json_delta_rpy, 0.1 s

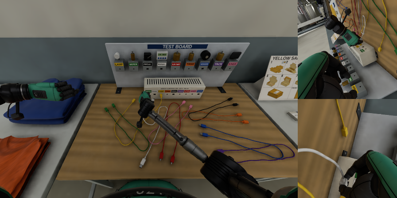R 571 -14 62, 57 -56 -60, 66 75 -8, 2, tips 16 35 124, 16 59 125, 7 45 64, -10 43 57, -22 42 52. L 490 362 234, 88 -29 -37, 34 94 7, 15, tips 15 -26 124, 15 -68 125, 7 -44 74, -10 -40 66, -21 -39 59. Base. Head 0 43. Camera 109 1 569, 69 0 -73, 0 -100 0

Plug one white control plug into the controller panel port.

{"right": {"position": {"x": -6.0, "y": -1.9, "z": 4.1}, "rotation": {"roll": 0.0, "pitch": 0.4, "yaw": 3.6}, "grip": 0.00}, "left": {"grip": 0.16}}
